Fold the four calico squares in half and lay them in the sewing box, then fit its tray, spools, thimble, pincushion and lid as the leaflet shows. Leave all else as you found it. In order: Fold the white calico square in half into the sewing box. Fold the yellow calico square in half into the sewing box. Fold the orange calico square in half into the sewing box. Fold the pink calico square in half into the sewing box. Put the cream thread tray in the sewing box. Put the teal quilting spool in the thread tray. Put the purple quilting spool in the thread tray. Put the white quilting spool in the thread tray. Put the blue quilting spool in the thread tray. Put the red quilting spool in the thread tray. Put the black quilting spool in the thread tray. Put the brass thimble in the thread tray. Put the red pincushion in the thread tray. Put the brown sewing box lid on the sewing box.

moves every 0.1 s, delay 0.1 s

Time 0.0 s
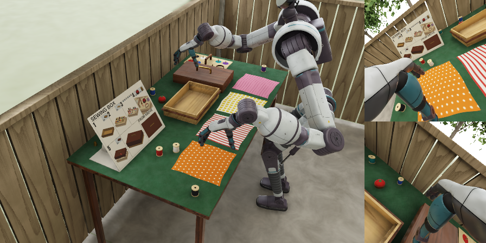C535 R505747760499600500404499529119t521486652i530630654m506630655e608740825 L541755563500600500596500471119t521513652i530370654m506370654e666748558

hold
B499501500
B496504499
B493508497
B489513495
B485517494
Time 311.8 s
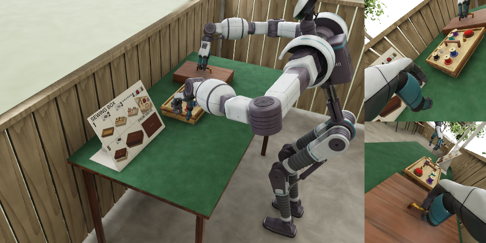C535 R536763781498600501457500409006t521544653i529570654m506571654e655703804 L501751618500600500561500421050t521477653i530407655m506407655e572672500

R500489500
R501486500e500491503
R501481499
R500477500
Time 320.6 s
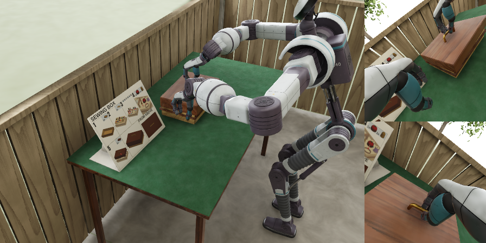C535 R512746698500600500412500547006t520545653i529570654m506572655e607697777 L501750618500600500561500421050t521477653i530407655m506407655e572672500

R501498500500502500500
hold
R500498500500501500500
hold
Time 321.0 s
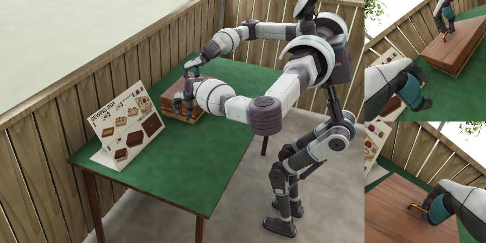C535 R512746698500600500413500549006t520545653i529570654m506572655e607697777 L501751618500600500561500421050t521477653i530407655m506407655e572672500

hold
hold
R501499500
R501501500t504522491
R501503500
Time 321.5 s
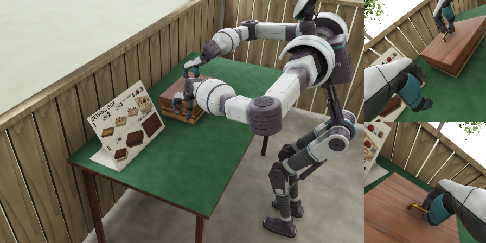C535 R512746697500600500413500549006t520545653i529570654m506572655e607697776 L501751618500600500561500421050t521477653i530407655m506407655e572672500

R500503500
R500503500
R500503500
R500503500
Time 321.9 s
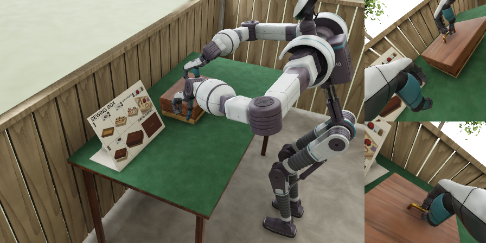C535 R512748698500600500413500549006t520545652i529570654m506572655e607698776 L501751618500600500561500421050t521477653i530407655m506407655e572672500

R500502500
R501502500
R501502500
R500501500
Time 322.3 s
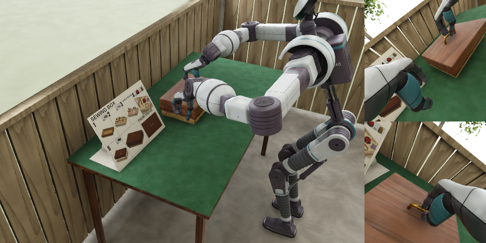C535 R512750698500600500413500549006t520545652i529570654m506572655e607699776 L501751618500600500561500421050t521477653i530407655m506407655e572672500

R500501500
hold
R500498500
hold
hold
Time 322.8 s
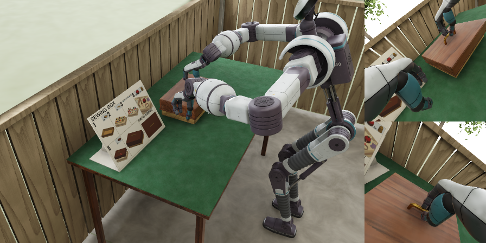C535 R512750698500600500413500549005t520545652i529570654m506572655e607700776 L501751618500600500561500421050t521477653i530407655m506407655e572672500

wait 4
R500500499
R500502499
R501503500
hold
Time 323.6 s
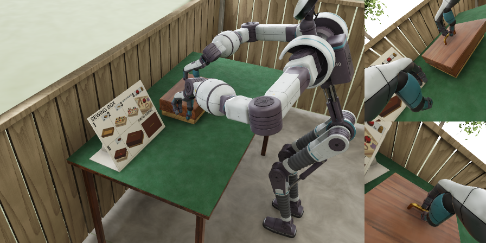C535 R512750698500600500413500549005t520545652i529570654m506572655e607700776 L501750618500600500561500421050t521477653i530407655m506407655e572672500

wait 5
Rt504521493i501486495m500491496
hold
hold
R500498500
hold
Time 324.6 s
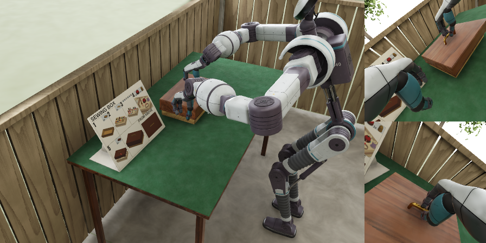C535 R512751698500600500413500549004t521546652i531570654m505571655e607700776 L501750618500600500561500421050t521477653i530407655m506407655e572672500

hold
hold
R500498500
R500500500t501510497i499494498m501496498
Rt499500500i500499500m500499500
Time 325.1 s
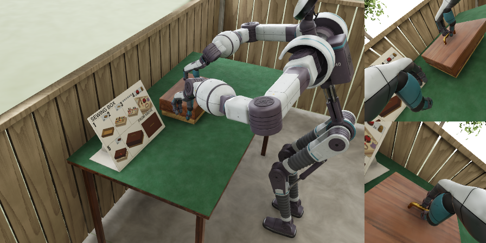C535 R512751698500600500413500549003t521547652i531570654m505571655e607700776 L501750618500600500561500421050t521477653i530407655m506407655e572672500

Rt500499500i500501500m500501500
hold
Rt500500499i500501499m500501499
hold
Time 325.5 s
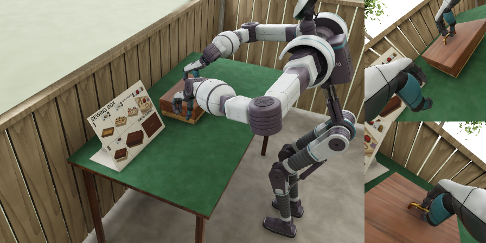C535 R512751698500600500413500549007t521544653i531572655m505573655e607700776 L501750618500600500561500421050t521477653i530407655m506407655e572672500

Rt500496500i500505500m500505500
Rt500490500i500509500m500510499
Rt500487500i499512500m501512499
Rt500490501i499509500m501509500
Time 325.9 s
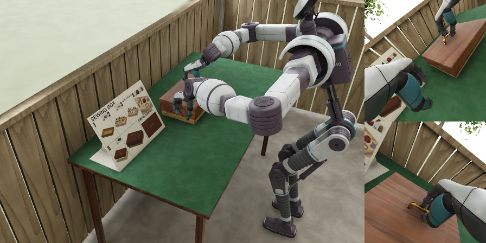C535 R512751698500600500413500549017t521540652i531577654m505578655e607700776 L501750618500600500561500421050t521477653i530407655m506407655e572672500

hold
Rm500501500
hold
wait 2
R500495500t501498500i500502500m500502500
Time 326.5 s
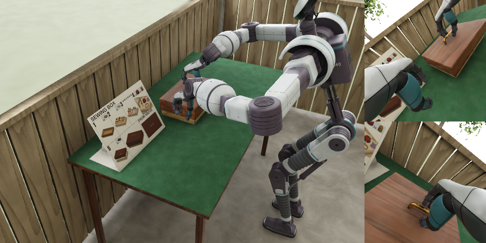C535 R512751698500600500413500549036t521530653i530586654m506586654e607700776 L501750618500600500561500421050t521477653i530407655m506407655e572672500

R500489499m500501500
R500479499t500495500i500505500m500504500
R501473501t500499500i500501500m500501500
R506469506501500500500t500496500i500503500m500504500e501482506
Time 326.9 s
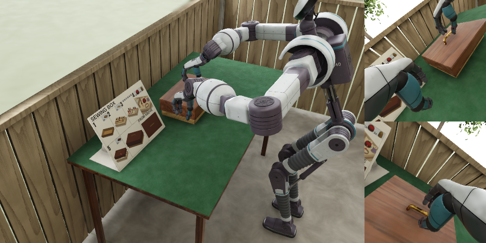C535 R512744697500600500413500549042t521526653i530590654m506589654e607698776 L501750618500600500561500421050t521477653i530407655m506407655e572672500

R513470512t500499500i500501500m500501500e508481513
R521473520t500495500i500504500m500505500e518484521
R529478526t500499500i500501500m500501500e527489526
R531483527500499499500t500496500i500504500m500504500e530492526
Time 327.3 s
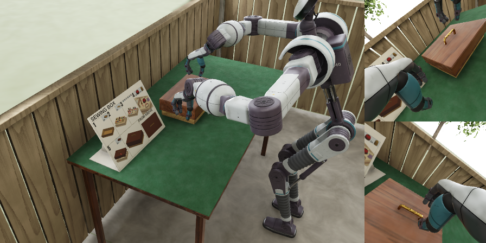C535 R519732704499600501413499549049t521523653i530593654m506593654e611691782 L501751618500600501561500421050t521477653i530407655m506407655e572672500

R530488526t500499500i500501500m500501500e531494525
R529493525t500496500i500504500m500504500e531496523
R529493524t500499500i500501500m500501500e532496522
R530494523t500496500i500504500m500504500e533496521
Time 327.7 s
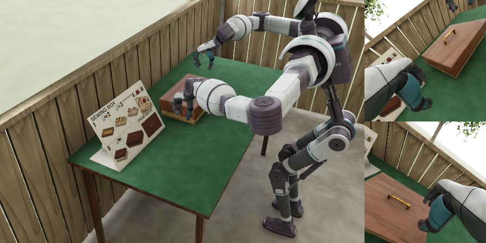C535 R532727715499600501412499548054t521521653i530596654m506596654e624688793 L501750618500600500561500421050t521477653i530407655m506407655e572672500

R531495524499499499500t500499500i500501500m500501500e536497520
R533496525t500496500i500504500m500504500e539496520
R534496525t500499500i500501500m500501500e541496519
R534496525500500500500t500496500i500504500m500504500e543496517
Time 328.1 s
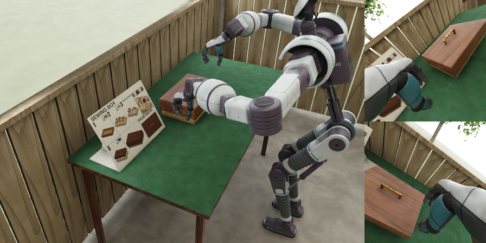C535 R546725726500600500412500547060t521518653i530599654m506599654e640687802 L501751618500600501561500421050t521477653i530407655m506407655e572672500

R534497524t501498500i499501500m500501500e545496516
R531499521t501495500i499504500m500504500e541496513
R526500518t500499500i500501500m500501500
R518500513t500496500i500504500m500504500
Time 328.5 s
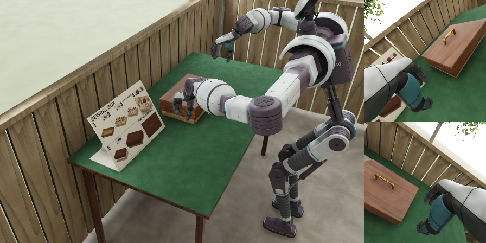C535 R560724736499600500412499547067t521514653i530602655m505602654e659685809 L501750618500600500561500421050t521477653i530407655m506407655e572672500

R510500508t500494500i500506500m500506500
R504500503500499499500t500490500i500509500m500509500
Rt500489500i500511500m500510500
Rt500490500i500510500m500510500
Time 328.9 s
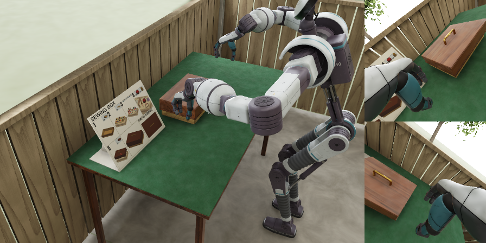C535 R564724739500600500411500546083t521506654i530610655m505610654e667685810 L501750618500600500561500421050t521477653i530407655m506407655e572672500

hold
hold
hold
hold
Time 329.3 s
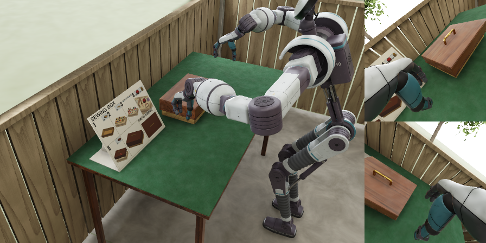C535 R564724739500600500411500546099t521498653i530618655m505618654e667685810 L501750618500600500561500421050t521477653i530407655m506407655e572672500

hold
hold
hold
hold
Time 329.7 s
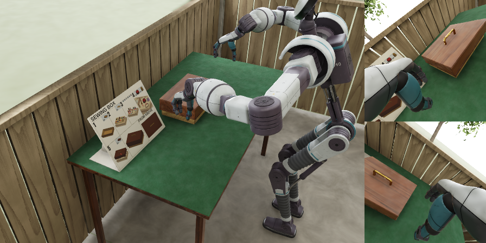C535 R564724739500600500411500546099t521498653i530618655m505618654e667685810 L501750618500600500561500421050t521477653i530407655m506407655e572672500

hold
hold
hold
hold
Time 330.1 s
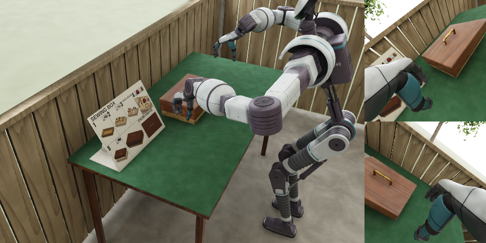C535 R564724739500600500411500546099t521498653i530618655m505618654e667685810 L501750618500600500561500421050t521477653i530407655m506407655e572672500

done
